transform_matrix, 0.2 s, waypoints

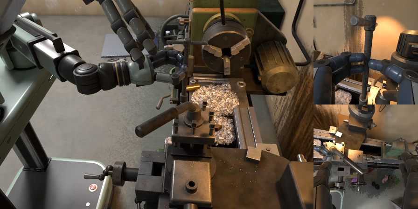R 615 -285 801, 58 -21 -79, 8 -95 31, 126, tips 0 -75 146, 12 74 147, -12 74 147. L 685 -122 646, 95 31 0, 31 -95 0, 5, tips 0 13 130, 12 -9 131, -12 -9 131. Camera 682 -690 1024, -10 73 -67, 99 11 -3
right matrix: 0.814 0.079 0.575 0.615 0.238 -0.949 -0.207 -0.285 0.529 0.306 -0.791 0.801; gripper: 0.126; thumb: 0.000 -0.075 0.146; index: 0.012 0.074 0.147; middle: -0.012 0.074 0.147
left matrix: -0.002 0.306 0.952 0.685 -0.002 -0.952 0.306 -0.122 1.000 -0.001 0.003 0.646; gripper: 0.005; thumb: 0.000 0.013 0.130; index: 0.012 -0.009 0.131; middle: -0.012 -0.009 0.131

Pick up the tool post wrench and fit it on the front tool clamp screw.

right matrix: 0.814 0.079 0.575 0.615 0.239 -0.949 -0.208 -0.285 0.529 0.306 -0.791 0.801
left matrix: -0.004 0.306 0.952 0.683 0.002 -0.952 0.306 -0.121 1.000 0.003 0.004 0.641; gripper: 0.000; thumb: 0.000 -0.003 0.118; index: 0.012 0.004 0.122; middle: -0.012 0.002 0.125
